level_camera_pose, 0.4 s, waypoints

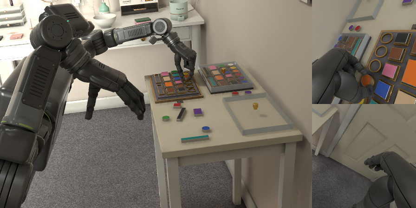R -130 421 837, 0 100 0, 100 0 2, 96, tips 15 -12 123, 21 106 124, 4 106 125, -13 107 122, -28 104 102. L 71 646 1574, 2 100 -1, -83 2 55, 11, tips 15 -29 124, 15 -65 125, 7 -44 63, -10 -43 56, -22 -42 51. Base. Camera 684, -4 44 90, 100 8 0
R468605459500600500600500502096t500500500i500500500m500500500r500500500l500500500 L518662644502600499417502555011t500500500i500500500m500500500r500500500l500500500 B500500500

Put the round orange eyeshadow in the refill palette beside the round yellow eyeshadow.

L518662644502600499417502555000t501491498i501508498l501501501
